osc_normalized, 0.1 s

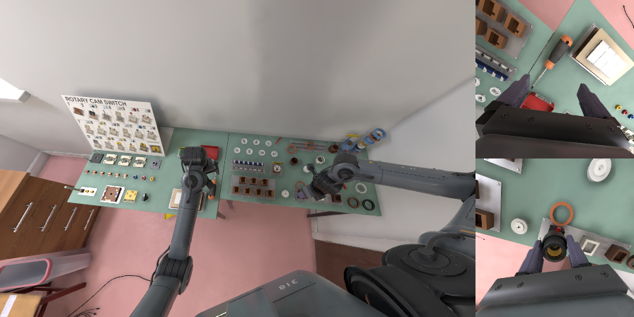R 240 -370 65, 0 0 -100, 5 -100 0, 46. L 461 46 126, 0 0 -100, 0 100 0, 94. Base. Camera 215 -19 821, 37 -13 -92, -33 -94 0

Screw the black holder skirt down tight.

[0.000, 0.000, 0.000, 0.000, -0.002, -0.326, 0.22, 0.000, 0.000, 0.000, 0.000, 0.000, 0.000, -1.00, 0.000, 0.000, 0.000]
